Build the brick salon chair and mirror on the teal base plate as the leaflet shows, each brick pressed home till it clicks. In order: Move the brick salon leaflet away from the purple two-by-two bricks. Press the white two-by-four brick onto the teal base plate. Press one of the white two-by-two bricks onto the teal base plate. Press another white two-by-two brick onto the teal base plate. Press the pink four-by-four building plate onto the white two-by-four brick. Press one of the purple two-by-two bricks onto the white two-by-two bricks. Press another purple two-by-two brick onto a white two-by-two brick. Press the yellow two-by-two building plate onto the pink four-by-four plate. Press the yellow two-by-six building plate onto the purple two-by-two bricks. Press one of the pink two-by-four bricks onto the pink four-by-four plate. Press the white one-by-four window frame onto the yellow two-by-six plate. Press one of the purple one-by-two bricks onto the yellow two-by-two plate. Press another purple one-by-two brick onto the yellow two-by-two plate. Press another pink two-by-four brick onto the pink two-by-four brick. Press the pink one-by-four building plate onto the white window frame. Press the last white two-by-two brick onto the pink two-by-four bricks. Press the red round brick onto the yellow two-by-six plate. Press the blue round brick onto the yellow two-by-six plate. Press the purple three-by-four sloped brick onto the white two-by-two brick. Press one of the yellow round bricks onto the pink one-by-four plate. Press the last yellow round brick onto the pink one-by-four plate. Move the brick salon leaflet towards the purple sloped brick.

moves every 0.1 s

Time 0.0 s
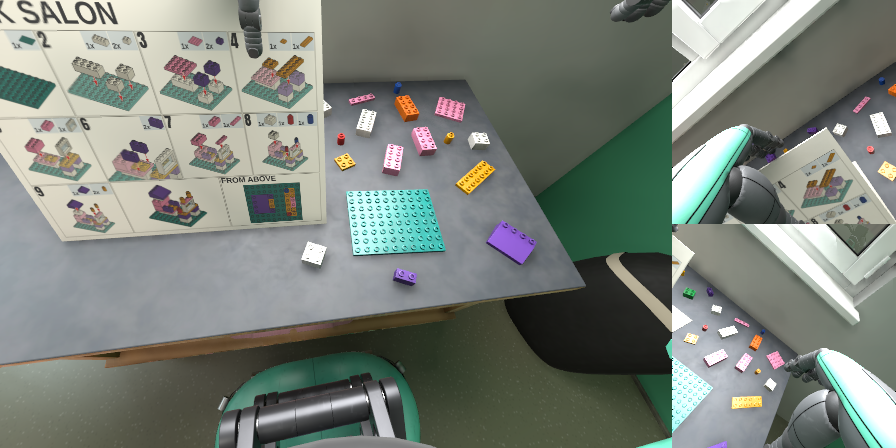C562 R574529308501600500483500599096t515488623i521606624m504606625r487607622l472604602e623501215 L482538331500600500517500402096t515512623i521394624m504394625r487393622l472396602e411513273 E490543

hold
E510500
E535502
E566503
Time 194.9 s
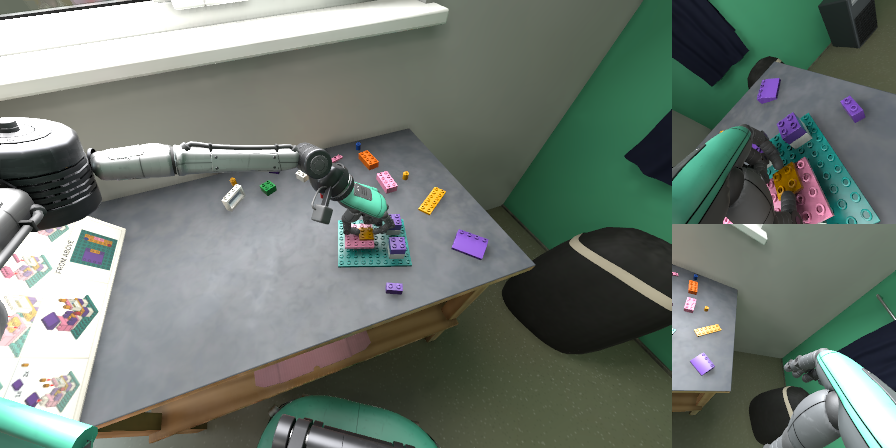C552 R600537287500600499521501598096t515488623i521606624m504606625r487607622l472604602e620516186 L513622336499600499400499499016t517476607i517434608m507455563r490457556l478458551e419546304 E512540

Lt500501500i500499500
Lt500502500
Lt500503500i500498500
Lt500503500i500497500
hold
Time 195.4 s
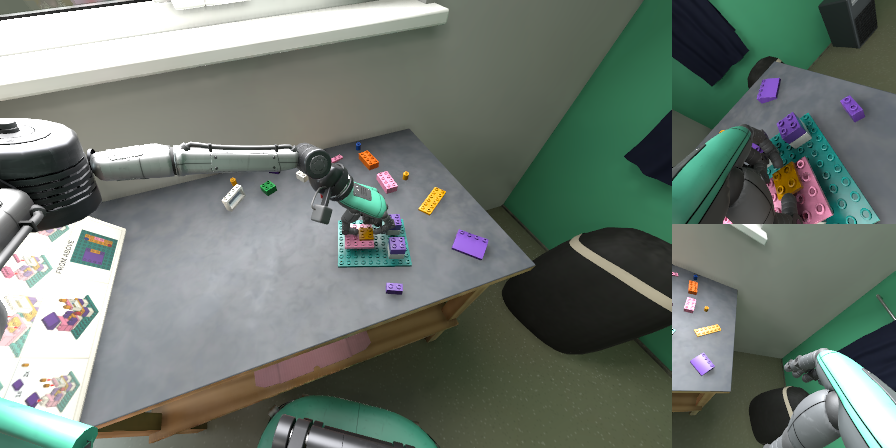C552 R600537287500600499521501598096t515488623i521606624m504606625r487607622l472604602e620516186 L513622336499600498400499499021t517479607i517431608m507455563r490457556l478458551e419546303 E512540

Lt500502500
L500499500
L500494500
L502489500i500499500m500500501r500500501l500500501e500493501
L512491500t500498500m500501505r500500503l500502504e509494504
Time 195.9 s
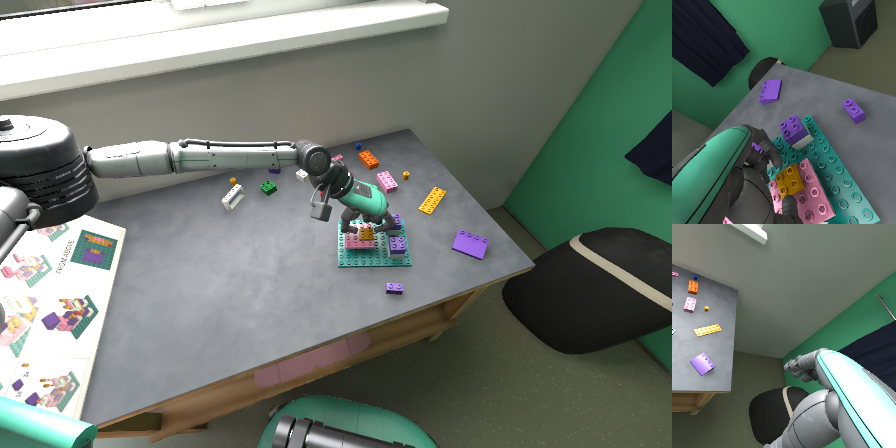C552 R600537287500600499521501598096t515488623i521606624m504606625r487607622l472604602e620516186 L513620336499600498400499499022t517480607i517430608m507455563r490457556l478458551e419545303 E512540

L521496500m500500506r500501503l500501503e517498507
L516503500t500497499m500500506r500502506l500501504e514502505
L506507500m500500505r500501504e506504501
L500507500m500501504r500500504l501502504e502504500
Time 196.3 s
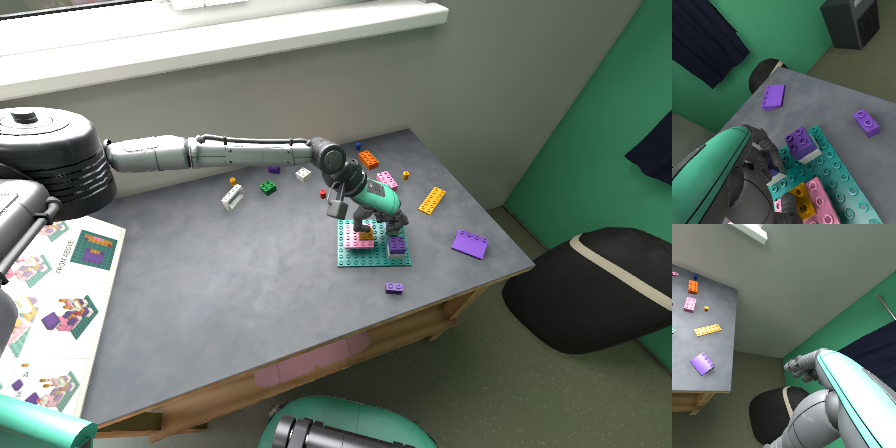C552 R600537287500600499521501598096t515488623i521606624m504606625r487607622l472604602e620516186 L519620336499600498400499499020t517477606i517430608m507455571r490459562l478459555e424545305 E512540

L499507500m500501503r500500502e501504500
L499507499r500500502l501501503e501504500
L500509500t500501502r500500502e501504500
Lr500501502e501504500
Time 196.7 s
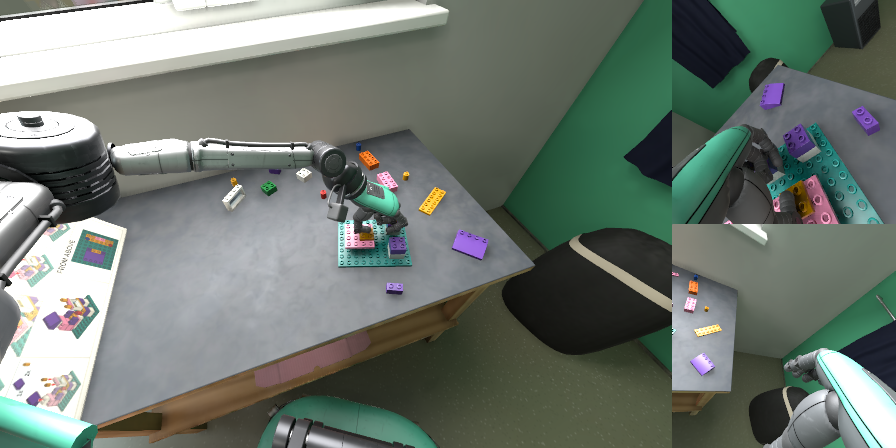C552 R600537287500600499521500598096t515488623i521606624m504606625r487607622l472604602e620516187 L520621337500600499400499498018t517476604i517430608m507456574r490459565l479461559e425546306 E512540

hold
L499505499
L499502499
L499498499t500503504
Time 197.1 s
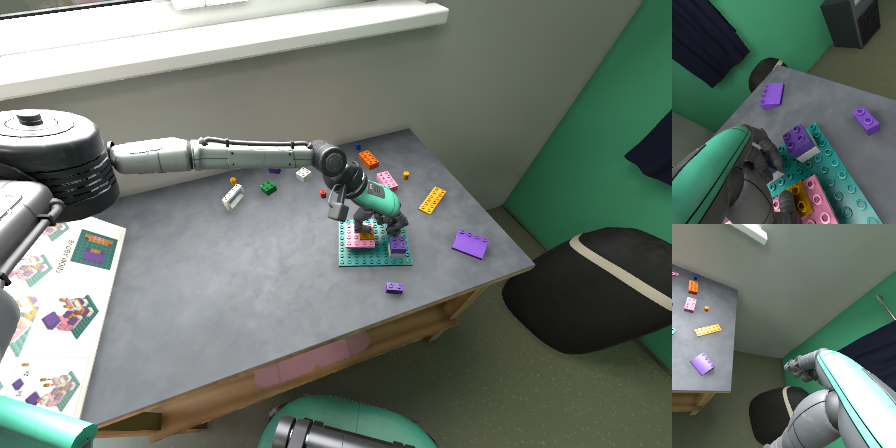C552 R600537287500600499521501598096t515488623i521606624m504606625r487607622l472604602e620516187 L520621337499600499400499498018t516476605i517430608m507456574r490460566l479461559e424545306 E512540

L499495500t501503504
L499495500
hold
Lt500499499m500500501
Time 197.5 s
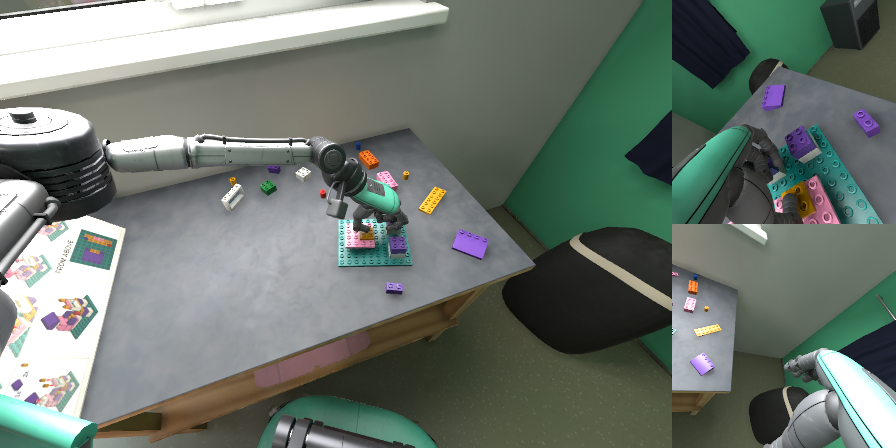C552 R600536287500600499521501598096t515488623i521606624m504606625r487607622l472604602e620516186 L519619336499600498400499499021t517478609i517430608m507456574r490460566l479461559e424545305 E512540

Lt500499498
hold
Ri499500500m500493500r500499500 Lt500499499
Ri497500500m500467494r500480501l501492504
Ri495500500m501445473r501448487l503463506
Ri495500500m502449457r502438457l507439486
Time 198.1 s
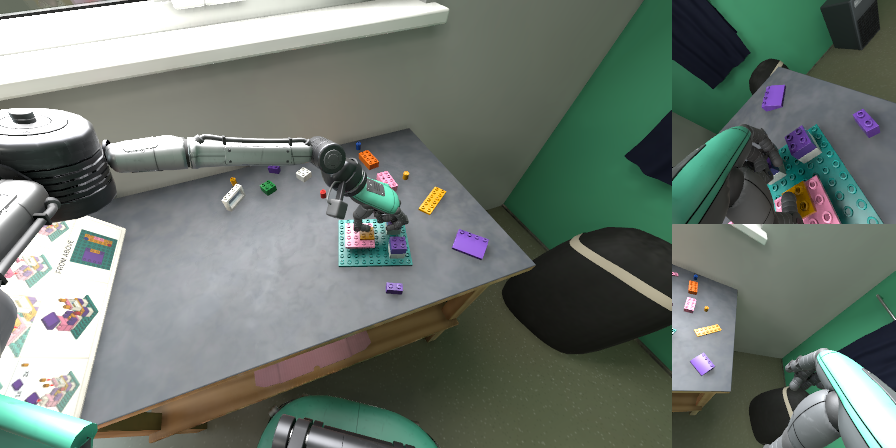C552 R600537287500600499521501598092t515488623i519606624m504584623r487594623l472599605e620516186 L519619336499600498400499499019t517477607i517430608m507456574r490460566l479461559e424545305 E512540

Rm502473461r502459447l506447460
Rm501492478r502486461l505474456
Rm500497492r501499487l501496474
Rm500499495r500500498l500500492
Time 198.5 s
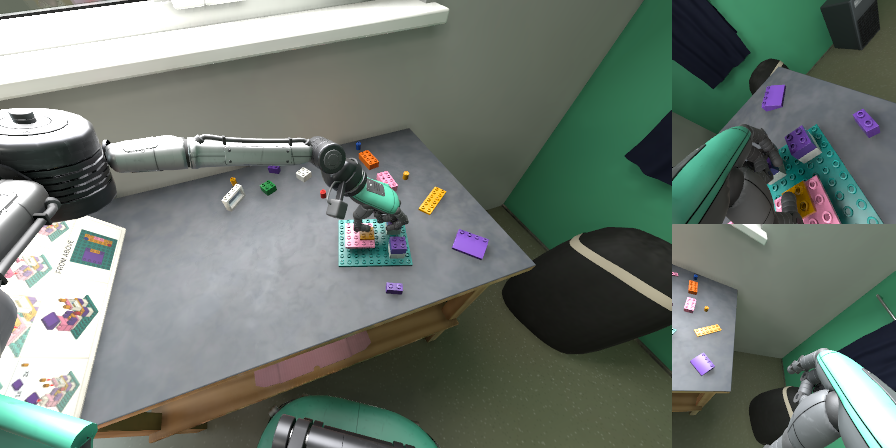C552 R600537287500600499521501598072t515488623i515605624m506543578r490540569l479539565e620516186 L519619336499600498400499499019t517477607i517430608m507456574r490460566l479461559e424545305 E512540

Rr500500498l500500498
R499501501500499500500t500503501i500492502r500500497l500500496 L500498499
R496506507500496500500t500508502i500486502 L496488499500498500500
R493513515500492500500t500511501i500484497 L491476498500496500500
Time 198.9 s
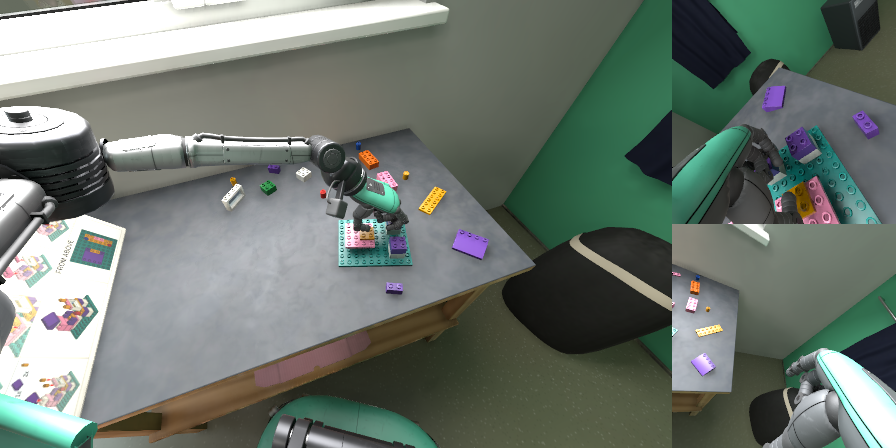C552 R600538288500600499518501598065t515491624i515598625m506543575r490540567l479539561e621516188 L519617336499600499400499497019t517477607i517430608m507456574r490460566l479461559e422544305 E512540

R489520523500488500500t500512500i500488493 L482468495500491499500e475477492
R485525528500485500500t500509498i500490486 L473465493500486500500
R483527532501483500500t500509493i501489486 L467465491500483500500
R483529534501483500500t500512486 L464465490499481500500
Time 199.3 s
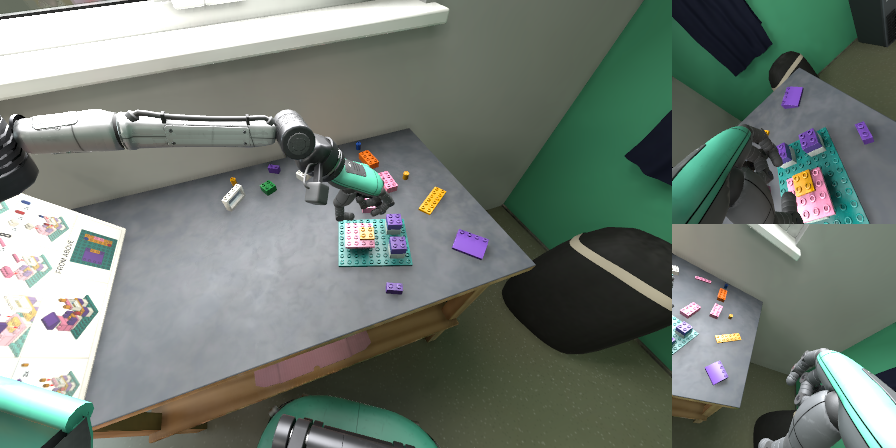C552 R594548300500600499496501600041t516505622i515580612m506543575r490540566l479539560e627529203 L508603333500600499402500479019t517477607i517430608m507456574r490460566l479461559e409534299 E512540

R483530535500483500500t501511485i501497496 L463465490499481500500
R481530535500483500500t501509490i500502500 L463466490500481501500
R480530536501483500500t500505499i501494498m500500498r500500499l500501499 L463466490500481501500
R481530536501484500500t499499498i500498499m500500499r500501500 L463466489499481501500e469493466
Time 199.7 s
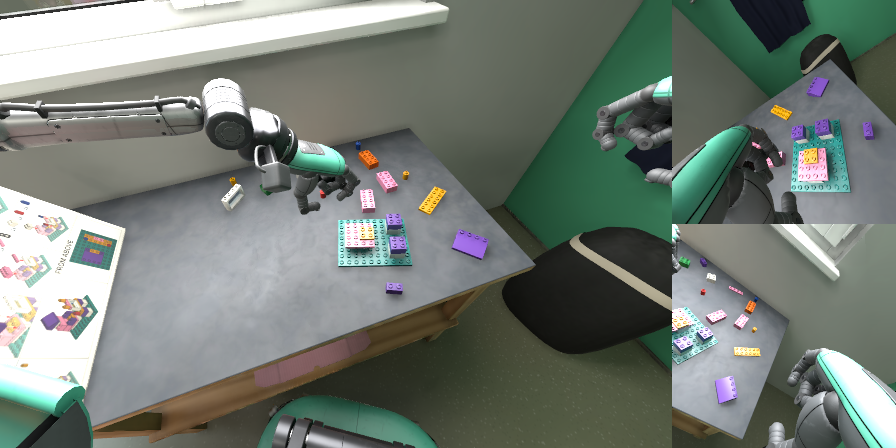C552 R586561315500600499471501596027t517518609i516576608m506543574r490540566l479539560e625551225 L492588329501600500412501452019t517477607i517430608m507456574r490460566l479461559e393529286 E512540

R482531536501484500500t499499499 L463466490499481501500e473495466
R482531537501485500500t500505497i501496499m500500499r500500499l500500499 L463466490500482501500e476500465
R482532538501486500500t500500499i500501501m500500501r500499500l500500501 L463466490500482501500e479504466
R481531539501487500500t501501499i500499500l500500501 L463466491499481501500
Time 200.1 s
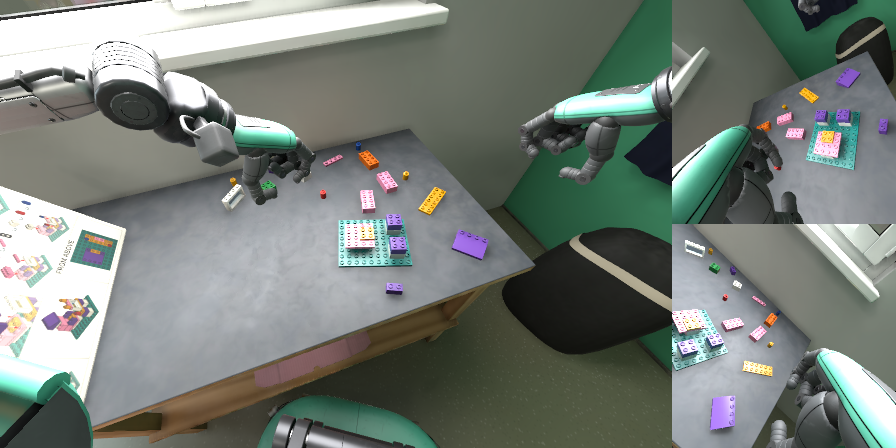C552 R578575331500600499450501587023t516520607i517572607m506543573r490540565l478539559e618561240 L476573325501600500429501430019t517477607i517430608m507456574r490460566l479461559e382529270 E512540

R481532539501488500500i499504501r500500501 L462466491499481501500
R481533540501489500500 L462466490500481501500
R482533540501489500500i500502500 L462465490500481501500
R482533540501489500500 L463465490499481501500
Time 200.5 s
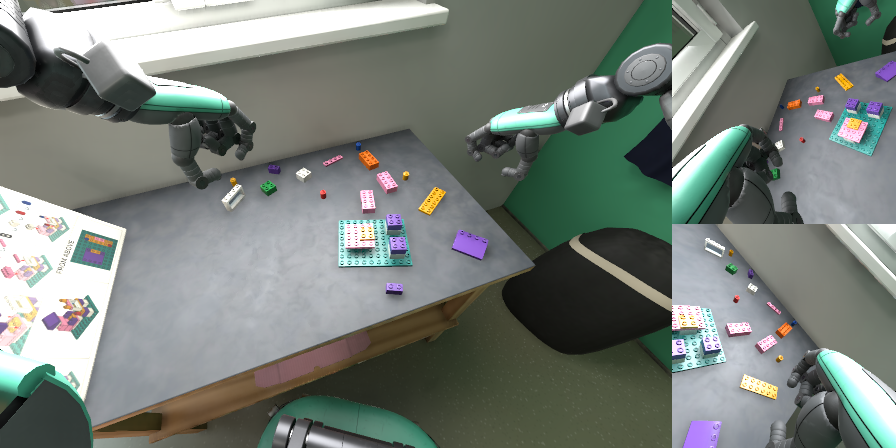C552 R570590349500600499435501576025t517519607i516575608m506543574r490540566l478540560e606566255 L460559320501600501452502412019t517477607i517430608m507456574r490460566l479461559e376533257 E512540

R483536538501490500500 L464466491499482501500
R483539535501490500500 L466469491499483501500
R485541528502491500500 L471473492499486501500
R487543521502493500500 L477479494499490501500
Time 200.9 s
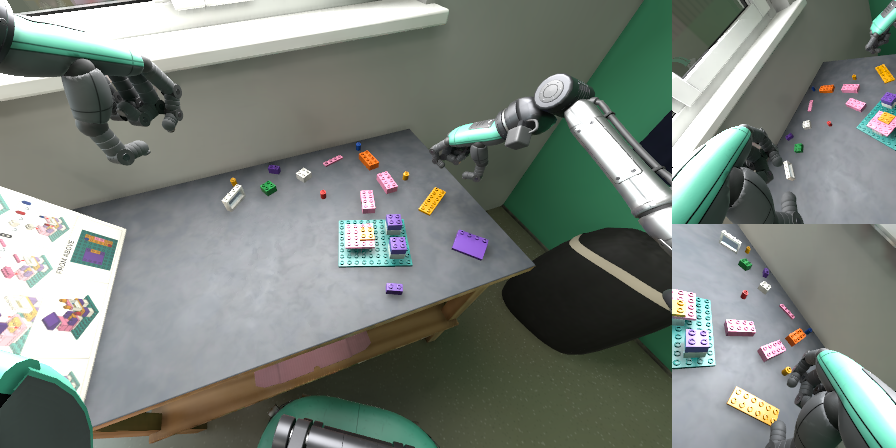C552 R562607363500600499424501565025t517519607i517575607m506543575r490540566l478540560e592567268 L446545316501600501475501403019t517477607i517430608m507456574r490460566l479461559e375535251 E512540

R491539513501495500500 L487488497499495501500
R495530506
R498516502501500500500 L500499500
R500505500
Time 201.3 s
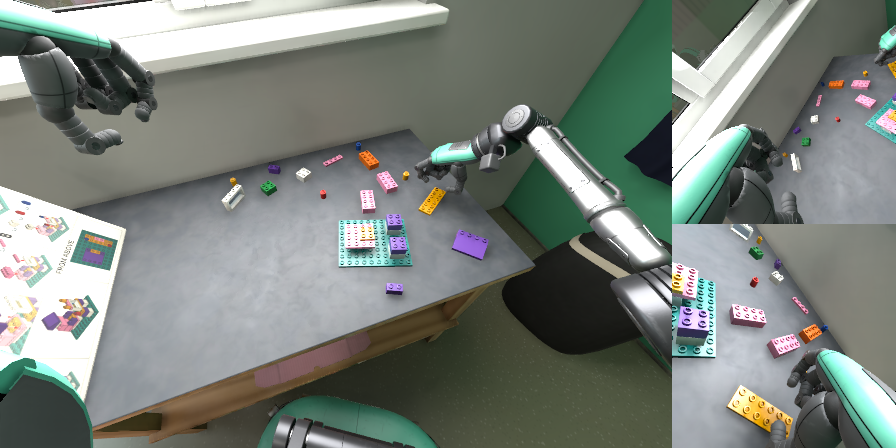C552 R558620367500600499421500561025t517519607i517575607m506543575r490540566l478540560e584568272 L443542315500600500480500402019t517477607i517430608m507456574r490460566l479461559e374535250 E512540

hold
hold
R501500500
hold
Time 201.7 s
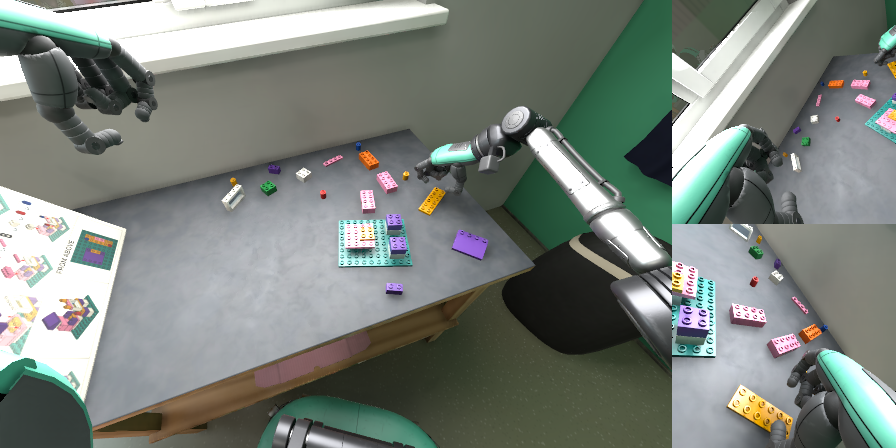C552 R559620367500600500421500561025t517519607i517575607m506543575r490540566l478540560e585569272 L443542316500600500479500402019t517477607i517430608m507456574r490460566l479461559e374535251 E512540

R502504499
R503511497
R504519497
R502524498
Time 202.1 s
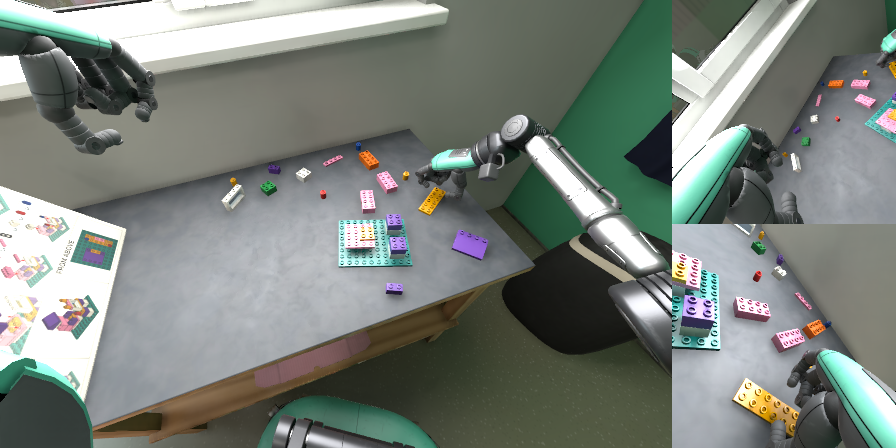C552 R560624366500600500421500561025t517519607i517575607m506543575r490540566l478540560e584570271 L443542316500600500479500402019t517477607i517430608m507456574r490460566l479461559e374535251 E512540

R500524499
R500519500
R500512500
R500505500
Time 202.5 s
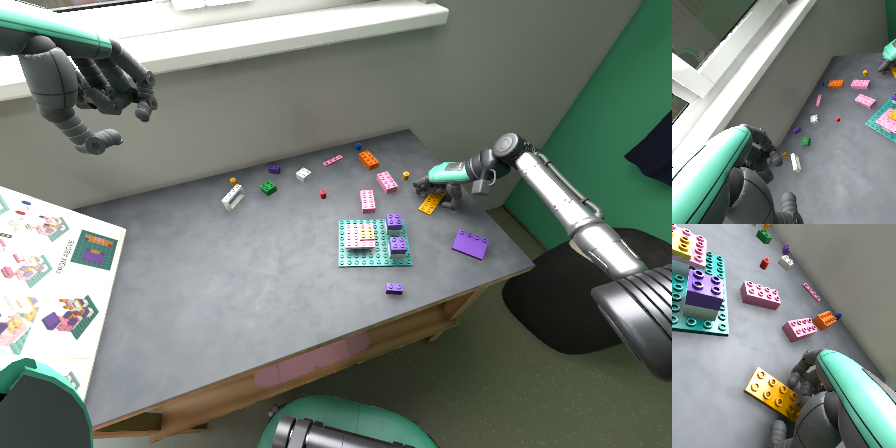C552 R560632366500600500421500561025t517519606i517575607m506543575r490540566l478540560e581572272 L443542316500600500479500402019t517477607i517430608m507456574r490460566l479461559e374535251 E512540

hold
hold
R500500500t499499500
R500497500i499500501
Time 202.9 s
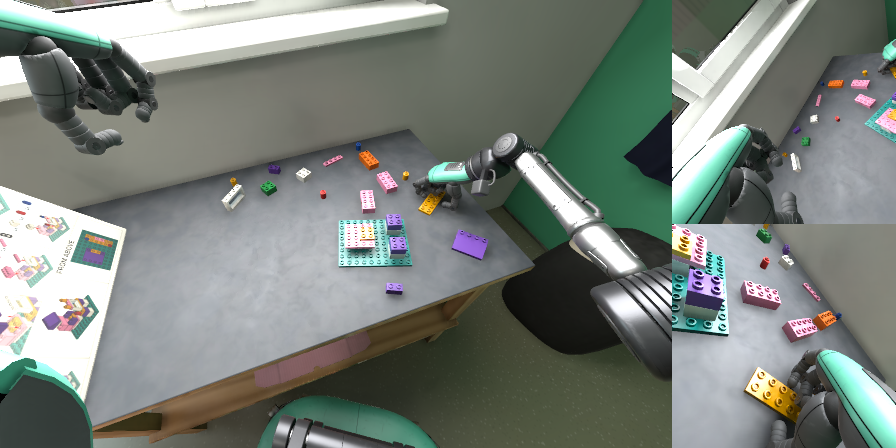C552 R560632366500600500421500561026t516518606i517575607m506543575r490540566l478540560e581571272 L443543316500600500479500402019t517477607i517430608m507456574r490460566l479461559e374535251 E512540

hold
hold
hold
Rt501505500i501494500
Rt502511500i502489500
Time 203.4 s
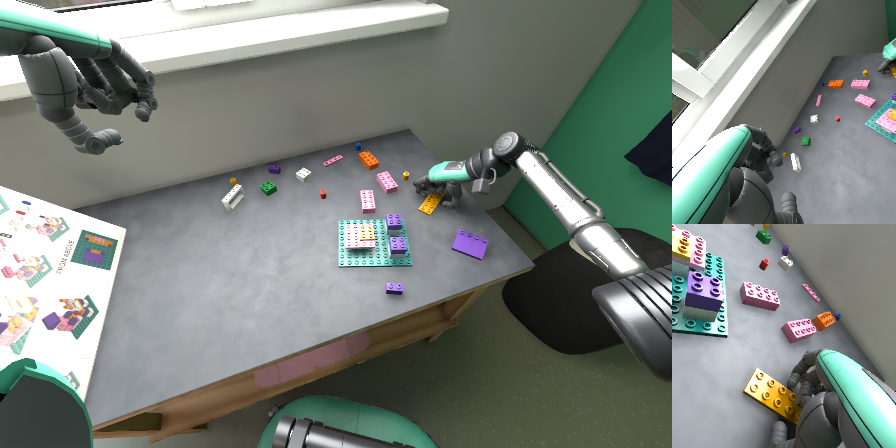C552 R560632366500600500421500561025t516519606i516574608m506543575r490540566l478540560e582571272 L443542316500600500479500402019t517477607i517430608m507456574r490460566l479461559e374535251 E512540

Rt502511500i502488500
Ri501492500
R500499499t499495500i500498499
Rt499498498i500496497m500500498r500500498l501500498
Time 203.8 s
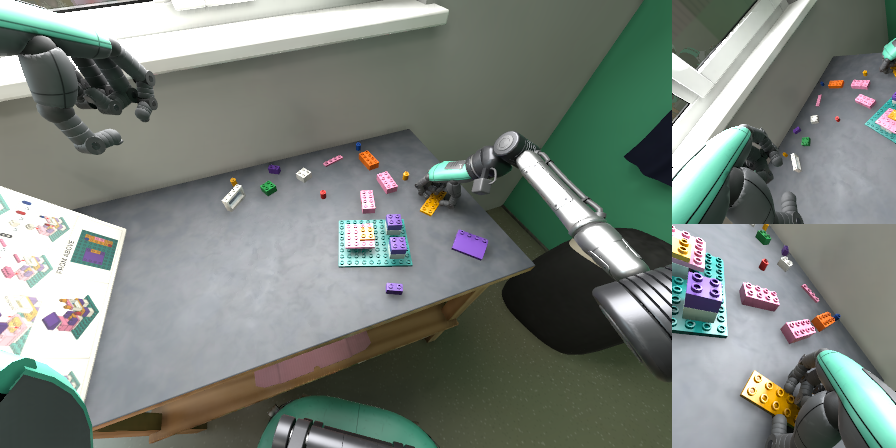C552 R560631366500600500421500561016t517524607i518566609m506543575r490540566l478540560e582572271 L443542316500600500479500402019t517477607i517430608m507456574r490460566l479461559e374535251 E512540

Rt500501498i501495497m500500497r500500497
R500500500m500500497r500500497l501500497
Rt501504499i501495499m500500497r500500497
Rt500504499i501494498m500500497r500500497l500500498
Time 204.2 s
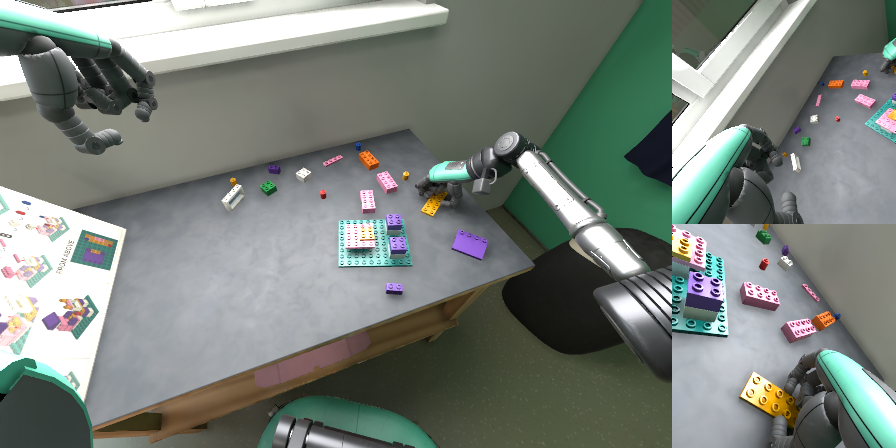C552 R560631366500600500421500561016t517523607i518566608m506543571r490540563l479540557e582572271 L443542316500600500479500402019t517477607i517430608m507456574r490460566l479461559e374535251 E512540

Ri501493497m500500497r500500497l500500498
Rm500500497r500500497l500500498
hold
R499494500500499500500m501500497r500501497l500501498
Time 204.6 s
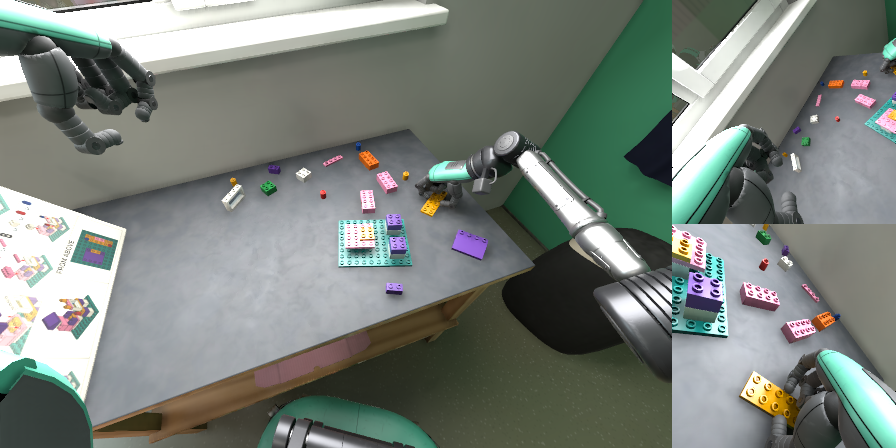C552 R560631366500600500421500561016t517524607i518566608m506543567r490540560l479540554e582572271 L443542316500600500479500402019t517477607i517430608m507456574r490460566l479461559e374535251 E512540

R498482499500498500500
R492472493501494500500m500500497l500501498e514496495
R483468484500489500500m500501498r499501498l500501498
R475472476500484500500
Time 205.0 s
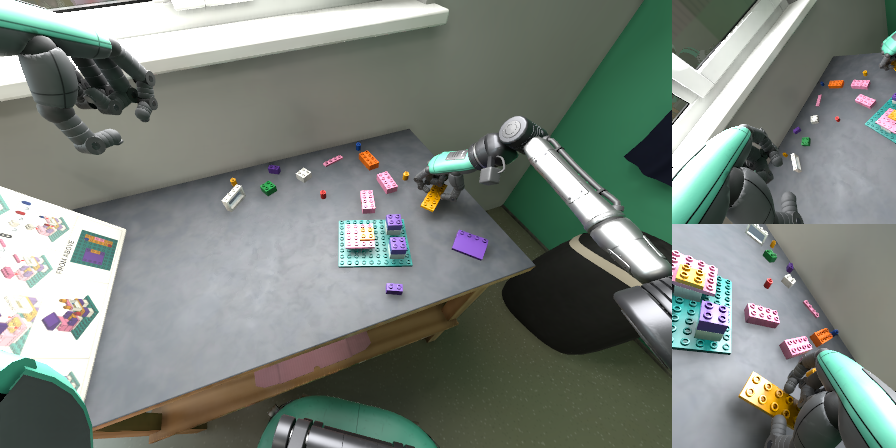C552 R556621362500600500416500553016t517524608i518566608m506544564r490541557l478541552e587570270 L443542316500600500479500402019t517477607i517430608m507456574r490460566l479461559e374535251 E512540

R469479471500481500500
R466486468499480500500m500501499r500502499
R464489467499480501500
R464491467499481501500
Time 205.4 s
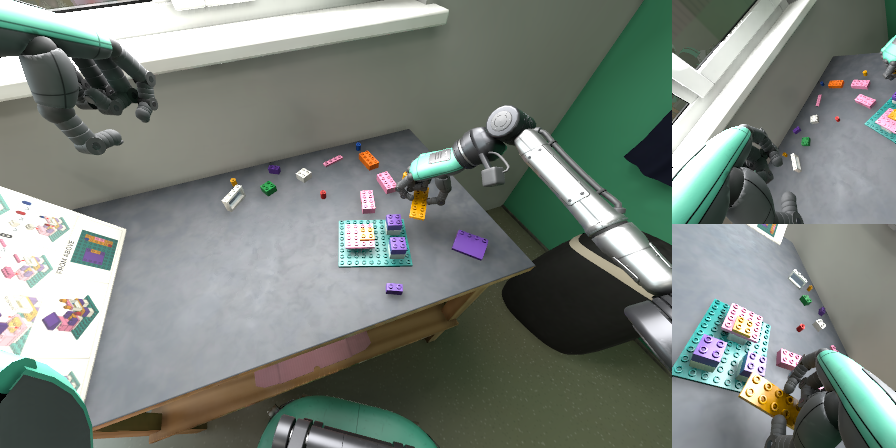C552 R542614349500600501404500527016t518524608i518566608m507545563r490543556l478542551e589573266 L443543316500600500479500402019t517477607i517430608m507456574r490460566l479461559e374535251 E512540

R465494468499481500500
R470500472500484500500
R479508481500489500500
R488511489499494501500
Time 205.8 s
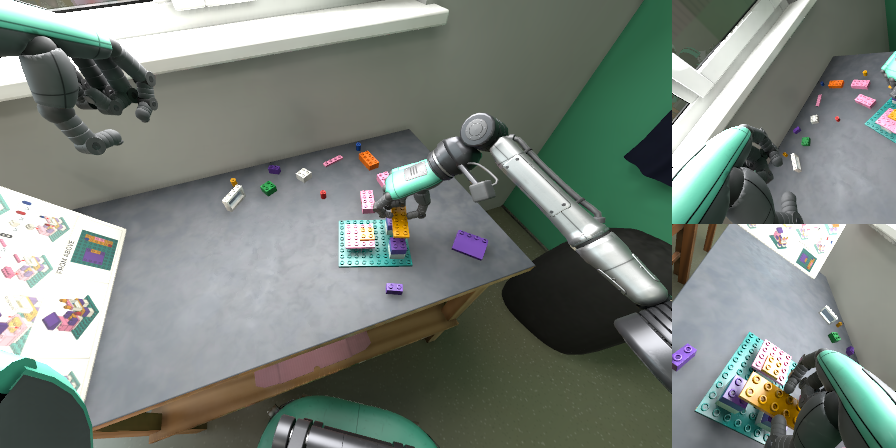C552 R530614338500600501400500505016t518524608i518566608m507545563r490543556l478542551e587576265 L443543316500600500479500402019t517477607i517430608m507456574r490460566l479461559e375535251 E512540

R495506496499497501500
R499501499
hold
hold
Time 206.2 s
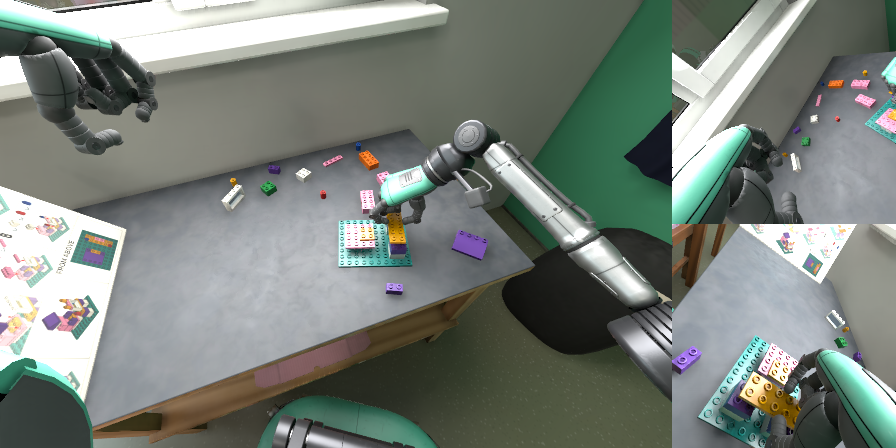C552 R528616337500600500400500502016t518524608i518566608m507545563r490543556l478542551e586577265 L443543316500600500479500402019t517477607i517430608m507456574r490460566l479461559e374535251 E512540

R501502500
R502504499499500499500
R502504498
R501503498499499499500
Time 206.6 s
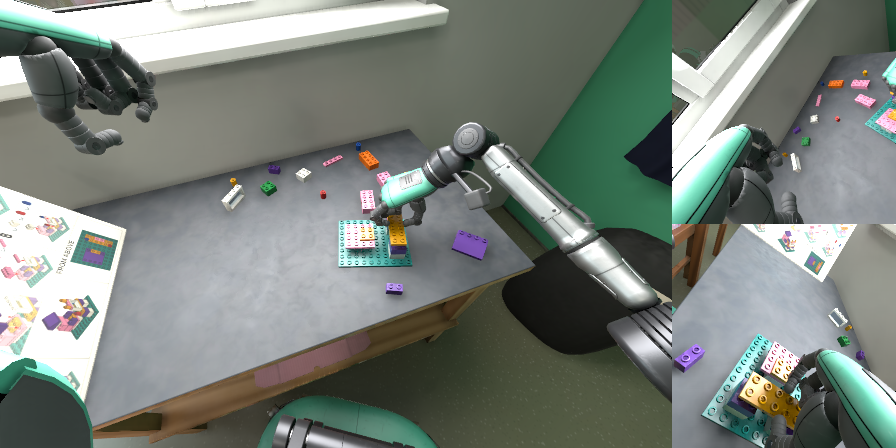C552 R529617336501600499400501502016t518524608i518566608m507545563r490543556l478542551e586577265 L443543316500600500479500402019t517477607i517430608m507456574r490460566l479461559e374535251 E512540

R502504498t498503497
R502504499
R501504499
R500504499
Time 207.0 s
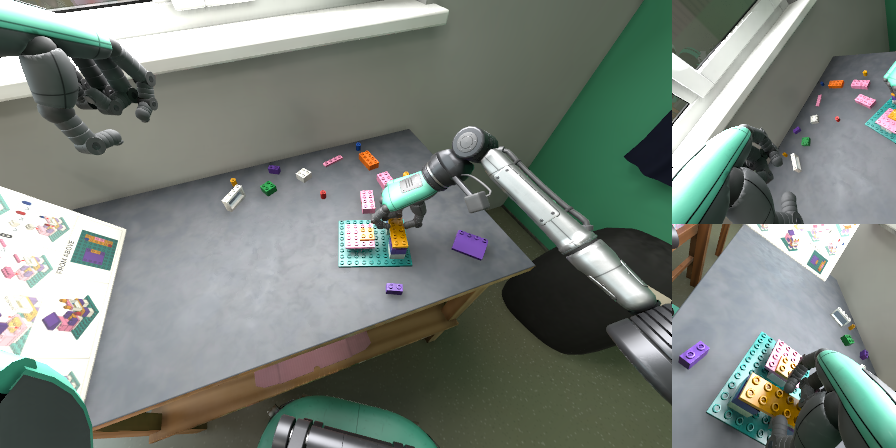C552 R529619336501600498400501501016t516524607i518566608m507545563r490543556l478542551e586577265 L443543316500600500479500402019t517477607i517430608m507456574r490460566l479461559e374535251 E512540

hold
hold
R500501500499501500500
R500500500499502500500
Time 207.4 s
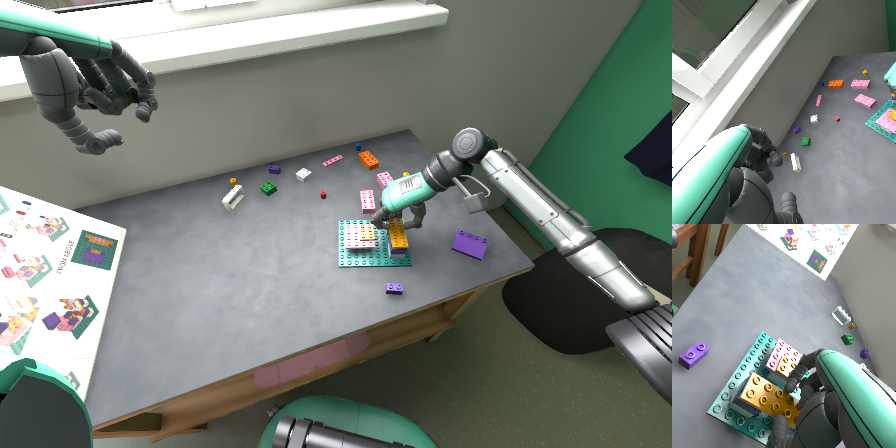C552 R529619336501600498400501502016t516524607i518566608m507545563r490543556l478542551e586578265 L443543316500600500479500402019t517477607i517430608m507456574r490460566l479461559e374535251 E512540

R501501500500502500500
hold
R501502499500501499500
R500502499
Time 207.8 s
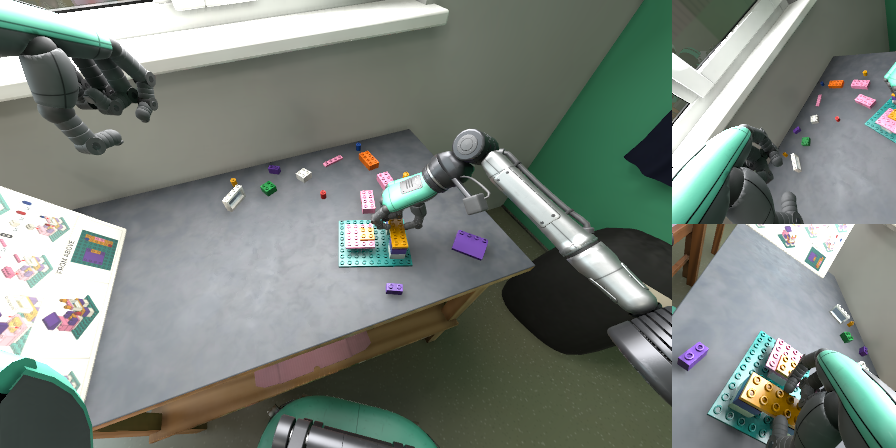C552 R529619336501600498400502504016t516524607i518566608m507545563r490543556l478542551e587578264 L443543316500600500479500402019t517477607i517430608m507456574r490460566l479461559e374535251 E512540

hold
R500502500
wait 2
R500503500t501508497i502487495m500500501r500500501
Rt501516494i503481491l500500501
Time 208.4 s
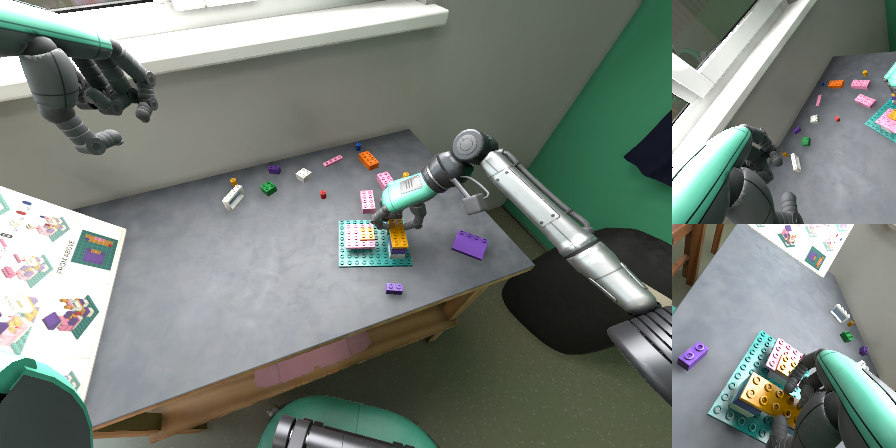C552 R529620336501600498400502504016t516524607i518566608m507545563r490543556l478542551e587578264 L443543316500600500479500402019t517477607i517430608m507456574r490460566l479461559e374535251 E512540

R500506500t502519491i504478488
R500509500t502520491l501500500
R500511500m500500499r500500499
R500514500l500500499
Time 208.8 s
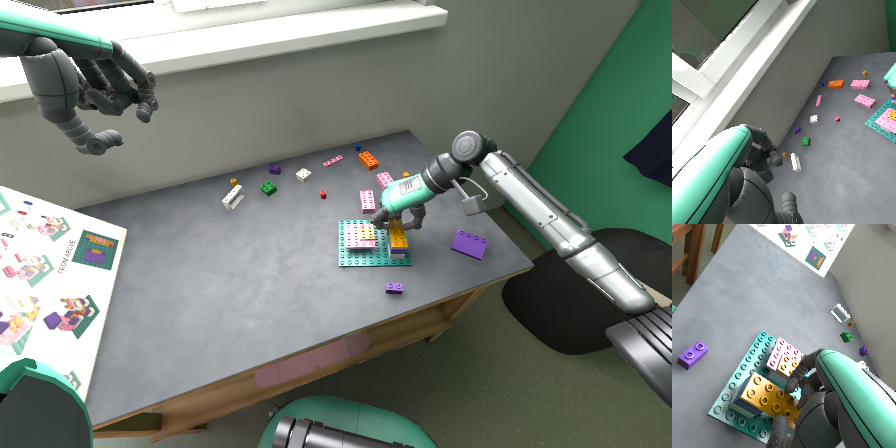C552 R529620336501600498400501504017t516524607i517566608m507545563r490543556l479542552e586578265 L443543316500600500479500402019t517477607i517430608m507456574r490460566l479461559e374535251 E512540

R500516500
R500516500
R500516500
hold
hold
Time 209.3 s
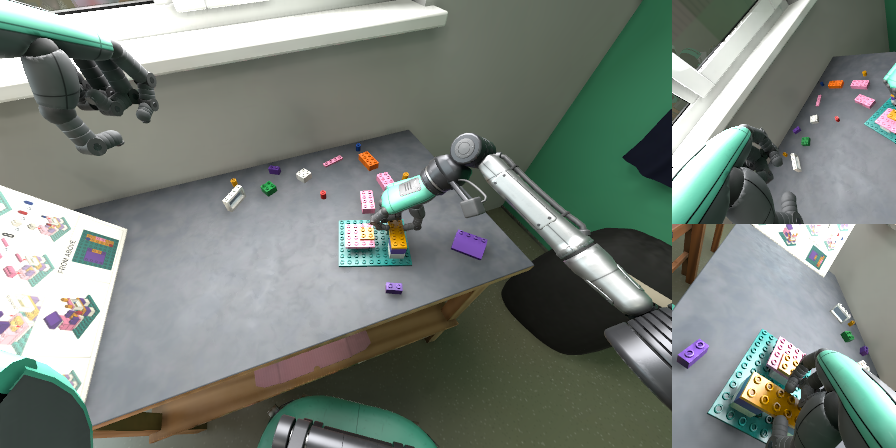C552 R529621337501600499400501504017t516524606i517566607m507545563r490543556l478542551e586578265 L443543316500600500479500402019t517477607i517430608m507456574r490460566l479461559e374535251 E512540

R500511500
R500507500
R500504500
R500502500t501516494i503483492
